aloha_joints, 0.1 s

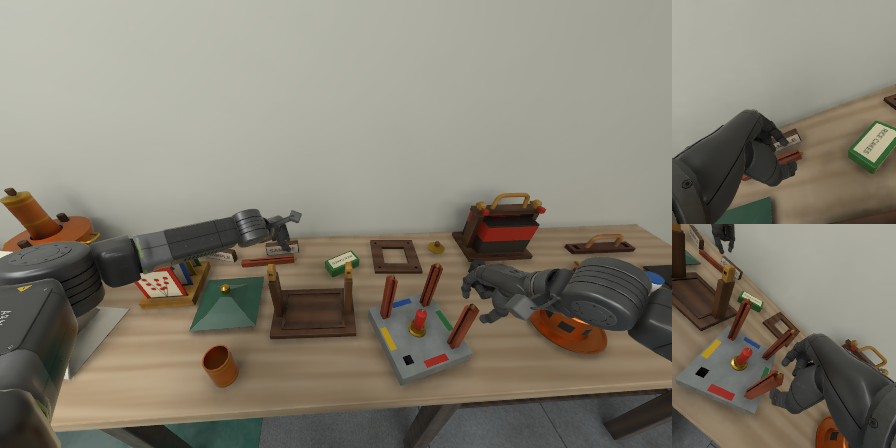R joints 69 65 -73 121 62 -54 34, 450 -203 204, 5 8 -100, 89 46 9, 25, tips 15 20 124, 15 75 125, 6 44 73, -10 39 63, -21 39 59. L joints 75 49 -90 85 39 -46 84, 627 280 138, 23 -21 -95, -92 -37 -14, 15, tips 15 -26 124, 15 -67 125, 6 -43 74, -10 -40 66, -21 -40 60. Torso joints 353. Base. Camera 81 17 659, 78 16 -61, 20 -98 0
[1.317, 0.859, -1.577, 1.486, 0.684, -0.811, 1.469, 0.15, 0.015, -0.026, 0.124, 0.015, -0.067, 0.125, 0.006, -0.043, 0.074, -0.010, -0.040, 0.066, -0.021, -0.040, 0.060, 1.201, 1.139, -1.280, 2.105, 1.074, -0.937, 0.585, 0.26, 0.015, 0.020, 0.124, 0.015, 0.075, 0.125, 0.006, 0.044, 0.073, -0.010, 0.039, 0.063, -0.021, 0.039, 0.059, 0.353, 0.000, 0.000, 0.000]

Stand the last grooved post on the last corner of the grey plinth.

[1.215, 0.792, -1.565, 1.248, 0.622, -0.578, 1.489, 0.16, 0.015, -0.026, 0.124, 0.015, -0.068, 0.126, 0.006, -0.044, 0.074, -0.010, -0.040, 0.065, -0.021, -0.040, 0.060, 1.274, 1.176, -1.237, 2.128, 1.182, -1.015, 0.550, 0.26, 0.015, 0.019, 0.124, 0.015, 0.075, 0.125, 0.006, 0.044, 0.074, -0.010, 0.039, 0.065, -0.021, 0.040, 0.059, 0.352, 0.000, 0.000, 0.000]
